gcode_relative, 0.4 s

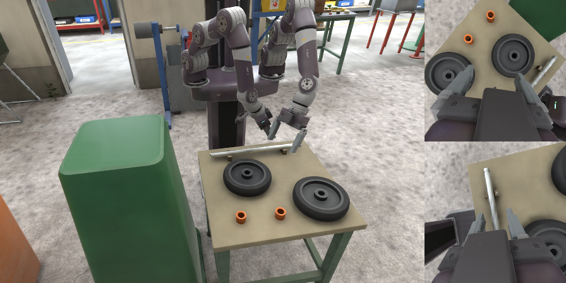R 347 101 124, 0 50 -87, 100 0 0, 49. L 523 82 198, 23 -41 -88, -86 -50 0, 94. Base. Camera 1250 -264 769, -80 10 -59, 14 99 -3

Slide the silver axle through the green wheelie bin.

T1 G91 G1 X-1.1 Y0.7 Z-7.8
T2 G91 G1 X0.3 Y-0.5 Z-0.1
